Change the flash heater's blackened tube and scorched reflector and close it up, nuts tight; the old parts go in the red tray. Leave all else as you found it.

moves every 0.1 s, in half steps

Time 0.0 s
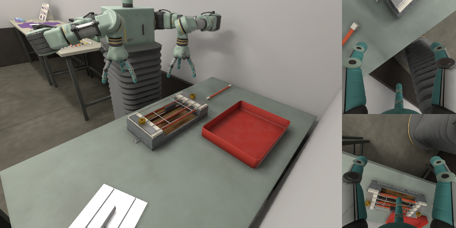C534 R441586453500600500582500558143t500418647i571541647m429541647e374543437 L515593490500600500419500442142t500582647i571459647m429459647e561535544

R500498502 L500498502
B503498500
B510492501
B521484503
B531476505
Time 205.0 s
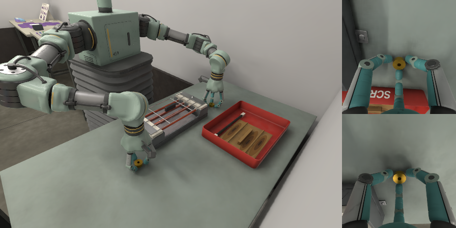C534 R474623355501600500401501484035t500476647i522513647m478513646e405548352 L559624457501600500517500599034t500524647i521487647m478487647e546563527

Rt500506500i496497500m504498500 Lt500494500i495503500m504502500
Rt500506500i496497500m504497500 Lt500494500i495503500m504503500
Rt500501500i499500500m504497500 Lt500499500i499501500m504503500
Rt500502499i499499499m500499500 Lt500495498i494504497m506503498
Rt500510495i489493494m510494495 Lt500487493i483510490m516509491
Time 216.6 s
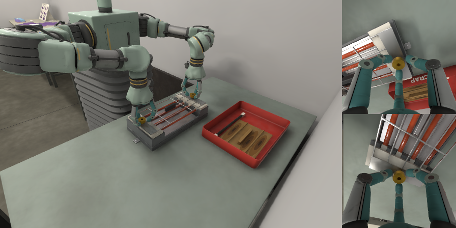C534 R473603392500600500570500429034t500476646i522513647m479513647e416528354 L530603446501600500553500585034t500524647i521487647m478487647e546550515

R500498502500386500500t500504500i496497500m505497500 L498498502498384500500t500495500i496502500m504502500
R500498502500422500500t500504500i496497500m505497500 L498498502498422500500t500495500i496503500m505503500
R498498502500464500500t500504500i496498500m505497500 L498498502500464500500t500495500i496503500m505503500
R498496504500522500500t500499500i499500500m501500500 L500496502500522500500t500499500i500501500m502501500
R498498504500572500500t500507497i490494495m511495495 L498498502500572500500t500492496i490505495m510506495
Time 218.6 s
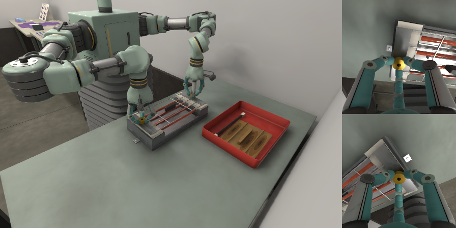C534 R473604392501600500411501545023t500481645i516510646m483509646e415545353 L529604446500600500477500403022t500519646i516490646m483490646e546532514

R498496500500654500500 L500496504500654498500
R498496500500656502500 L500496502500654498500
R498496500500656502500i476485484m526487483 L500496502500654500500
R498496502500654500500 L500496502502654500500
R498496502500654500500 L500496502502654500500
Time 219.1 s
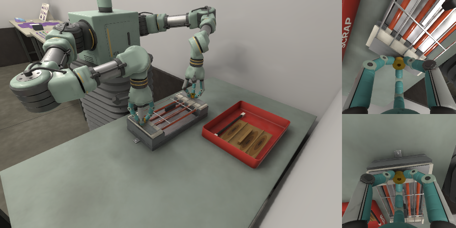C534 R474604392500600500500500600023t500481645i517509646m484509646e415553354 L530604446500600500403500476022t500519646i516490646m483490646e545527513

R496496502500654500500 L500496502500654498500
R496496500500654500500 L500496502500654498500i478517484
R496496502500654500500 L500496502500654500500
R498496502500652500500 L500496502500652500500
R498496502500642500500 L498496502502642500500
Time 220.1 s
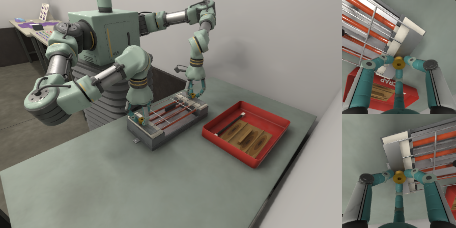C534 R473604392500600500600500501028t500478646i520510647m482511647e416565357 L530604446501600500476500597028t500521647i519489646m481489646e543520511

Rt500497500i502502500m497501500 Lt500504500i503499500m497498500
hold
Ri502501500m497502500 Li502499500
Rt500499500i502501500 Lt500502500m498499500
Rt500498501m498501500 Li501499500
Li501499500
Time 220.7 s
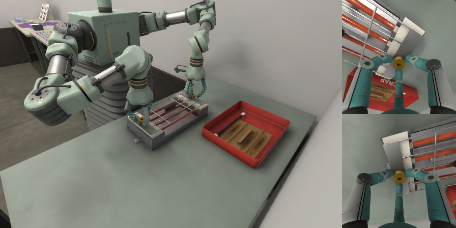C534 R473604392500600500600500501036t500474647i523513647m478513647e416565357 L530604446500600500475500597036t500526647i522487646m477487646e543520511

Rm499500500
Rt500499500
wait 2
R498496502500464500500 L500498502500464500500
R498496502500426500500 L500498502500426500500
R498496502500386500500 L498498502498384500500
R498498502500366500500 L498496502498364500500
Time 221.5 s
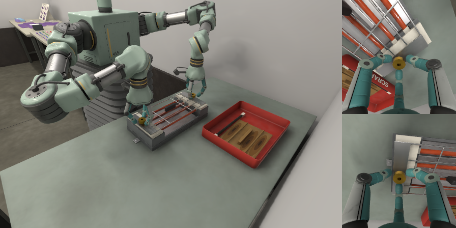C534 R473604392500600500591500542037t500473647i523513647m477513647e416563356 L530604446500600500438500578037t500526647i523487646m477487646e543521511

R498498502500354500500 L498496502498352500500
R500498502498350500500 L500496502500348500500
R500496502500348500500 L500498502500346500500
R498496502500348500500 L498498502500346500500
R498496502500348500500 L498498504498346498500
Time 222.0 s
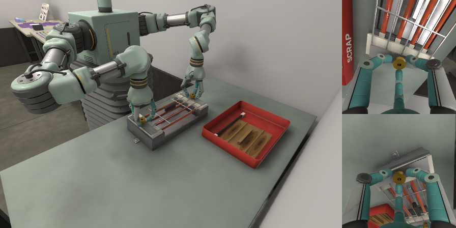C534 R473604392500600500507500600037t500473647i523513647m477513647e415554354 L530604446500600500402500482037t500526647i523487646m477487646e544525512

R498498502500348500500 L498498502498346498500
R498498504500348500500 L498498504498346500500
R500498504500348500500 L498498502498346500500
R500496502500350500500 L500498502498346500500
R500496502500350498500 L500498502500346500500
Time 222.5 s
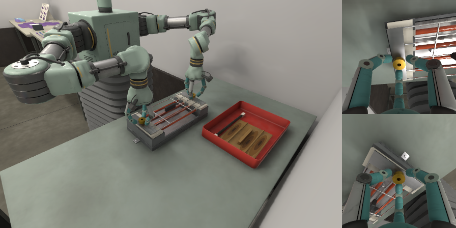C534 R473604392500600500415500553037t500473647i523513647m477513647e415546353 L530604446501600500471500404037t500526647i523487646m477487646e545530514

R498496502500348498500 L498498502498346500500e504536502
R498498502500348500500 L498498502498346500500
R498498502500348500500 L498498502498346500500
R500496502500348500500 L498498502500348500500
R500496502500348500500 L498498502500348500500
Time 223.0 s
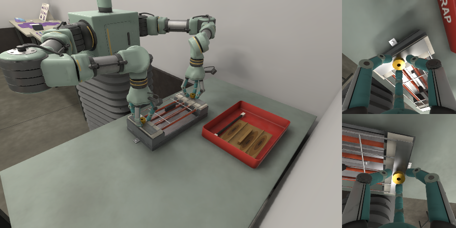C534 R473604392500600500408500460037t500473647i523513647m477513647e415539353 L530604446501600500564499423037t500526647i523487646m477487646e546537514

R500496502500348500500 L498498502500348500500
R498498502500348500500 L498496502498346500500
R498498502500348500500 L498498502498346500500
R498498502500348498500 L498498502498346500500e498550496
R498496502500348500500 L498498502500346500500
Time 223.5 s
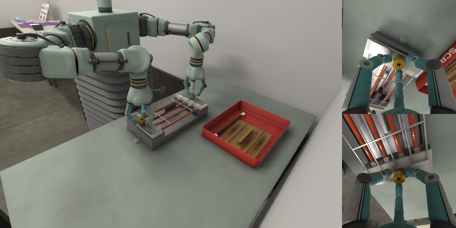C534 R473604392500600500504500400037t500473647i523513647m477513647e416533354 L530604446501600500595500532037t500526647i523487646m477487646e546544515

R498496502500348500500 L498498502500346500500
R500496502500350500500t500504500i496498500m504498500 L500498502498348500500t500496500i497502500m503502500
R498498502500360500500t500505500 L500498502498358500500t500495500i496502500m504502500
R500498502500378500500t500505500i496498500m504498500 L498498502498376500500t500495500i496502500m504502500
R498498502500418500500t500505500i495498500m504497500 L498498502500418500500t500495500i496502500m504502500
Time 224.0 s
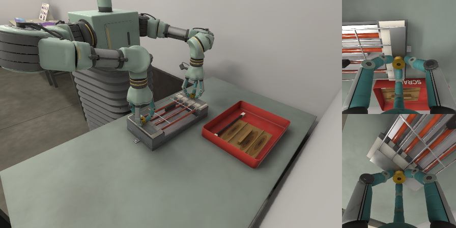C534 R473604392500600500586500448028t500479647i519511647m481511647e416527355 L530604446500600500523500597028t500522647i519489647m481489646e546553514

R500498502500464500500t500505500i495498500m504497500 L498498502500462500500t500495500i496502500m504502500
R498498502500522500500t500501500i499499500m501500500 L498496502500522500500t500500499i499500500m504502500
R498498502500572500500t500508496i490493494m511495494 L498498502500572500500t500495498i495503498m504503498
R498498502500612500500t500516492i481487488m520489488 L498498502500614500500t500487494i485509492m514508492
R498498502500636500500t500516492i480488488m520488488 L498498502500636500500t500483492i480512488m520510488
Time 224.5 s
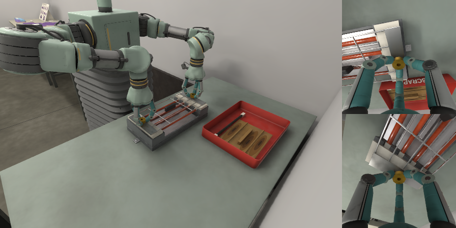C534 R473604392500600500566500425023t500481646i517510646m484511646e416528354 L530604446500600500552500585023t500519646i517489646m483492646e546552515

R498496502500648500500t500515493i482489490m517488490 L498496502500648500500t500484493i481512489
R498496502500654500500i482490490 L498496502500652500500t500485493i482513489m519508490
R498496502498654500500t500516492i481489489m517487489 L498496502500654500500m520507490
R498496502498654500500t500518491i478488487m520486487 L498496502502654498500t500483492i480515488m522508488
R498496502498654500500t500520489i476486484m522484485 L498496502500654498500t500481491i478516486m525509486
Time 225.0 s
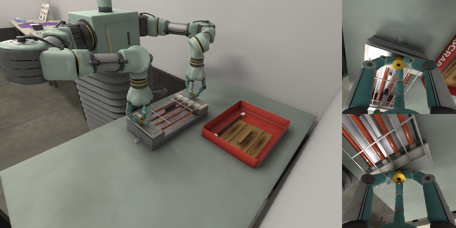C534 R473604392500600500465500406023t500481646i516510646m484510646e416534354 L530604446501600500600499494022t500518646i517489646m483492646e546543515

R498496502500654498500t500521489i475485484m523484484 L498496504500654498500t500480489i476518483m527511483
R498496502500654500500i476485484 L498496504500654500500
R498496502500654500500 L498496504502654500500
R498496502500654500500 L498496504502654500500m527510484
R498496502500654500500 L500496504502654500500
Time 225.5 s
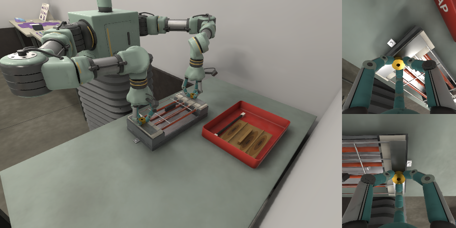C534 R473604392500600500401500489023t500481646i516510646m484510646e415541353 L529604446500600500540500408022t500518646i517489646m483492646e546535514

R498496502500654500500 L500496506500654500500
R500496502500654500500 L500496504500654500500
R500496502500654500500e504526502 L502496504500652498500
R500496502500654502500 L502496504500652498500
R498496500500654502500 L502496504500654498500
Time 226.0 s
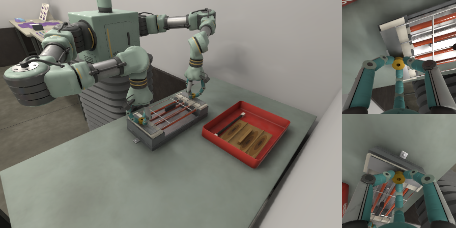C534 R473604392501600500445500583022t500481646i515510646m483510646e415547353 L529604446500600500437500422022t500518646i517490646m484492646e545529513

R498496500500654502500 L502496504502654500500t500480490i475518483m527509484
R498496500500654500500 L502496502502654500500
R498496500500654500500 L502496502500654500500
R498496500500654500500 L502496500500654498500
R498496500500654500500 L502496500500654498500
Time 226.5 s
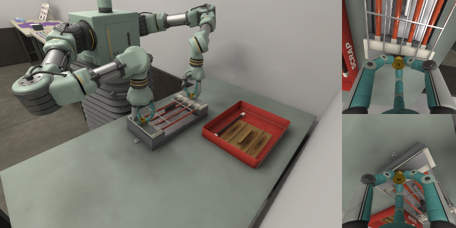C534 R473604392500600500549500587022t500481646i516511646m484510646e415555354 L529604447500600500402500520022t500518646i518490646m484491646e544524512

R498496500500654500500i478483484m523483484 L502496500500654498500
R498496500500652500500 L500496500500652500500
R498496500500642500500 L500496500500642500500
R498496500500624500500t500516492i482487489m518486489 L500496500500624498500t500485493i480513488m520508489
R498496500500584500500t500506498i493496497m506495497 L498496500500584498500t500495498i493505497m507503497
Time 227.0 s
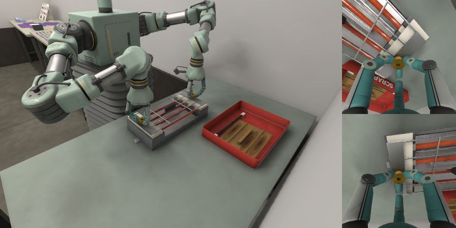C534 R474604392500600500600500506023t500481646i517510646m484510646e416563356 L530604447500600500464500593022t500518646i518490646m484491646e543520512

R496496502500544500500t500499500i500501500m499500500 L498496500t500501500i501500500m499500500
Rt500498500i501501500m498501500 L498496500500516500500t500502500i501499500m498499500
Rt500497500i502501500m497501500 Lt500503500i503499500m498498500
R498498502500500500500t500496499i502502499m497501499 Lt500503500i503498500m497497500
Rt500496500i504502500m495501500 Lt500505500i503498500m496497500
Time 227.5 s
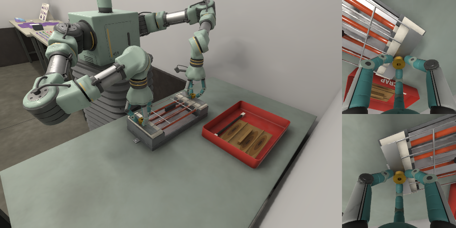C534 R473604392500600500600500493031t500476646i520512646m480513646e416565356 L530604446500600500477500597031t500523647i522488647m480489646e543519511

Rt500497500m497501500 L498498502
hold
Rt500499500i501500500 Lm499499500
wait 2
R500496502500464500500 L498498502500462500500
R500496502500424500500 L498498502500424500500
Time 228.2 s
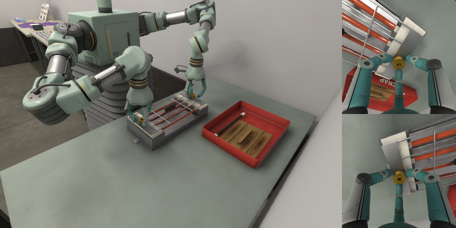C534 R473604392500600500600500502036t500474646i523513647m478513646e416565356 L530604446500600500468500595037t500526647i523487647m478487646e543520511

R500496502500384500500 L498498502500384500500
R498498502500362500500 L498498502500364500500
R498498502500352500500 L500498502498352500500
R498498502500346500500 L500498502498346500500
R498496502500346500500 L500498504498346500500
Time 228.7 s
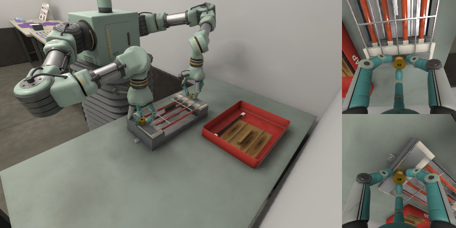C534 R473604392500600500553500585036t500474646i523513647m478513646e415557354 L530604446501600500403501526037t500526647i523487647m478487646e544523512

R498496502500346500500 L498498504500346500500
R500496502500346498500 L498498504500346500500
R500498502500346498500 L498496502498346500500
R498498502500346498500 L498498502498346500500
R498498502498346500500 L498498502498346500500e506536504
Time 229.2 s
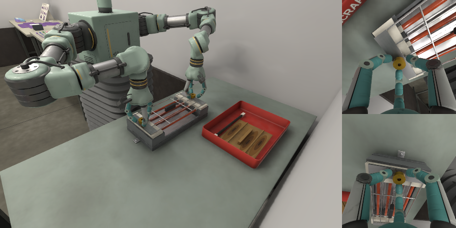C534 R473604392500600500449500586036t500474646i523513647m478513646e415548353 L530604446500600500433500426037t500526647i523487647m478487646e545527513

R498496504498346500500 L498498502500346500500
R500496504500346500500 L500498502500346500500
R500496504500346500500 L500498502500346500500
R500498502500346500500 L498498502498346500500
R498496502500346500500 L498498502498346500500
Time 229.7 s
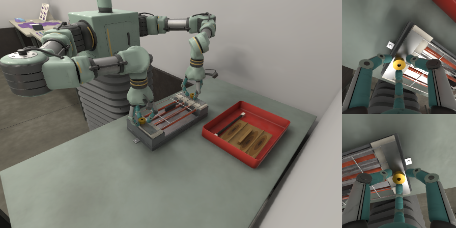C534 R473604392500600500400500493036t500474646i523513647m478513646e415541353 L530604446500600500536500407037t500526647i523487647m478487646e546534514

R498496502500346500500 L498496502498346498500
R498496502500346500500 L498498502500346500500
R498498502500344500500 L498498502500346500500
R500498502500344500500 L498498502500346500500
R500498502500344500500 L498498502498346500500
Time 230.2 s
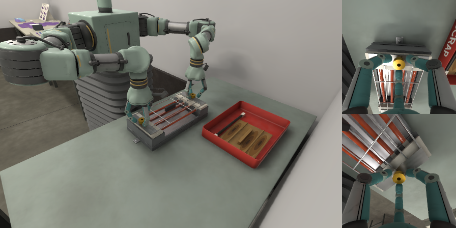C534 R473604392500600500461500408036t500474646i523513647m478513646e415534354 L530604446501600500599499489037t500526647i523487647m478487646e546541515

R500496502500346500500 L498498502498346500500
R498496502500346500500 L498498502498346500500
R498496502500346500500 L500498502500346500500
R498498502500348500500t500503500i497498500m502498500 L500496502500348500500t500496500i496502500m503502500e496548496
R498498502500358500500t500504500i496497500m503498500 L498498502500360500500t500495500i495503500m504502500
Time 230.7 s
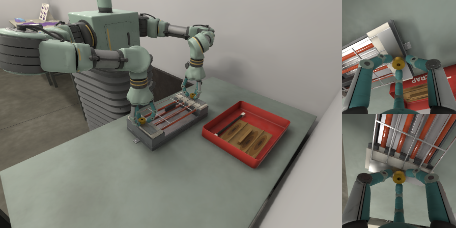C534 R473604392500600500564500423034t500476646i521512647m479513646e416528355 L530604446501600500555500583033t500524647i521488647m479488646e546549515

R498498502500376500500t500504500 L498498502498378500500t500495500
R500498502500416500500t500504500i496497500m503498500 L498498502498418500500t500495500i495503500m504502500
R498496502500462500500t500504501i499500500m503498501 L500498502500462500500t500495500i499500500m504502500
R498496502500522500500t500499501m503498501 L500498502500522500500t500499500m504502500
R498498500500572500500t500501500i499499500m501500500 L500498500500570500500t500493497i488505495m509506496
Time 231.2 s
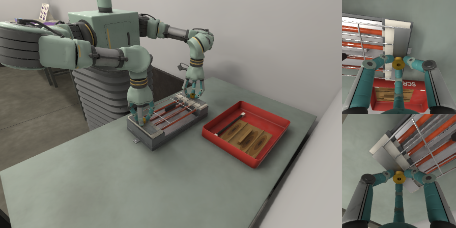C534 R473604392500600500588500453028t500478647i519511647m482511647e417526355 L530604447500600500521500598026t500520647i520490647m482490647e546554514

R500500500500612500500t500509496i488493495m510494495 L498498500500612500500t500487493i479510489m516510490
R500498502500636500500t500517492i478488488m519488488 L498498500500636500500t500484492i478512488m518510489
R498498502500648500500t500516492 L500498502500648498500t500484492i479512488m519510489
R498496502500654500500t500515493i480490489m517489490 L500496502500652498500t500482491i477513486m522511487
R498496502500654500500t500516492i478489487m520488488 L498496502500654498500t500481490i475515484m524512485
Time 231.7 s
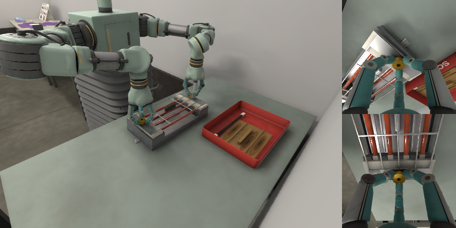C534 R473604392500600500510500401023t500481646i518509646m484510646e416531354 L530604446501600500593499538022t500518646i517491646m483491646e546546515

R498496502500654500500t500518491i475488485m522486486 L498496502502654500500t500480489i474515482m525513483
R498496502500654500500t500520489i473487483m524485484 L498496502502654500500i474515483
R498496502500654500500 L498496502502654500500m525513484
R498496502500654500500 L498496502500654500500
R496496502498654500500 L498496502500654500500
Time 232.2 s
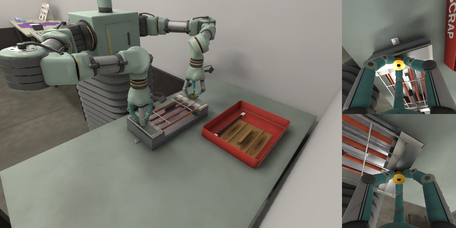C534 R474604392500600500416500445023t500481646i517508646m484510646e415538353 L530604446500600500576500435022t500518646i517491646m483491646e546538514

R496496502498654500500 L498496502500654500500
R498496502500654500500 L498496504500654500500
R498496502500654500500 L498496504500654500500
R498496502500654500500 L498496504500654500500
R498496502500654500500 L498496504500654498500
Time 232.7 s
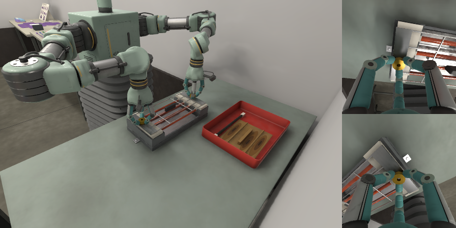C534 R473604392500600500413500550023t500481646i517508646m483510646e415545353 L530604446500600500476500403022t500518646i517491646m483491646e546531514

R498496502500654500500 L500496504500654498500
R498496502500654500500 L500496504502654498500
R498496502500654500500 L500496504502654500500
R498496502500654500500 L500496504502654500500
R498496502500654500500t500519490i473489483 L500496504500654500500
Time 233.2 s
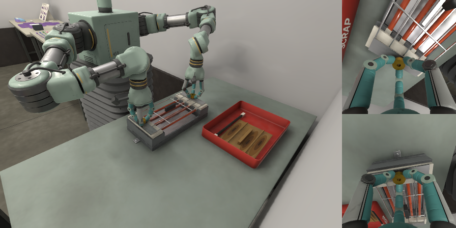C534 R473604392500600500504500600023t500482646i517509646m483511646e415552354 L529604446500600500403500477022t500518646i517492646m483491646e545526512

R500496502500654500500 L500496504500654500500
R500496502500654500500 L500496504500654500500m526512484
R500496502500654500500 L502496502502654500500
R500496502500652500500m525484483 L502496502500652500500
R500496500500642500500 L502496502500640498500
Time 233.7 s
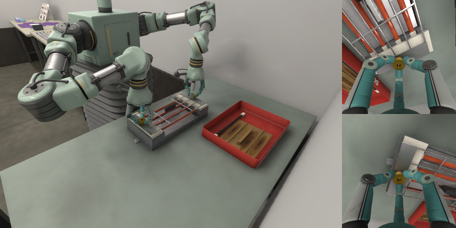C534 R473604392501600500591499542023t500482646i517509646m483510646e415561355 L529604446500600500434500575022t500518646i517492646m483490646e543521511

R500496500500624500500t500514493i479491488m519487488 L502496502500624498500t500485493i480511489m520510489
R500496500500584502500t500505498i492497497m507496497 L500496502500584498500t500495498i493504497m507504497
Rt500499500i501500500m499500500 Lt500501500i500499500m499500500
Rt500498500i501501500m498501500 L500496502500514500500t500502500i501499500m498499500
R498496500498502500500t500497500i501501500m497501500 Lt500503500i502499500m497498500
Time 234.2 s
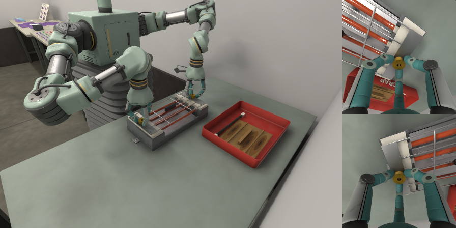C534 R473604392500600500600500496028t500479646i520510647m482512646e416565357 L530604446501600500476500597027t500521647i520490647m481490646e543519511

Rt500497500i502502500m496502500 Lt500503499i503499499m497498499
R498498502t500496500i503503499 Lt500505500i504497499m497498500
Rt500496500i503503499m497501500
Ri502502500 Li501498500m498499501
Ri500501500 L498498502
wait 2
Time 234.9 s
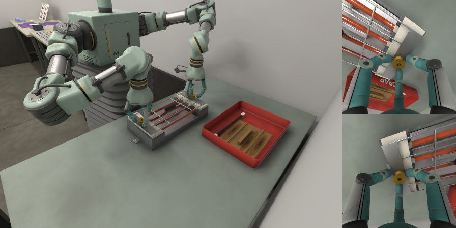C534 R473604392500600499600500496037t500474646i523513646m477513646e416565357 L530604446501600500475500597036t500526646i523487646m478487646e543519511

R500496502500464500500 L498498502500464500500
R500496502500426500500 L498498502500426500500
R500496502500384500500 L498498502500384500500
R498498502500364500500 L498498502498364500500
R498498502500352500500 L498498502498352500500
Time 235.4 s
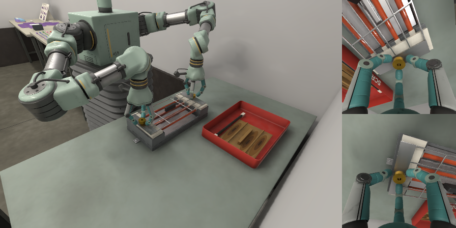C534 R473604392500600500583500556037t500474646i523513646m477513646e416561355 L530604446501600500423500564036t500526646i523487646m478487647e543521511

R498498502500348500500 L500498502498348500500
R498496502500346500500 L500496502498346500500
R498496502500346500500 L500498502498346500500
R498496502500346500500 L498498502498346500500
R500498502500348500500 L498498502500346500500
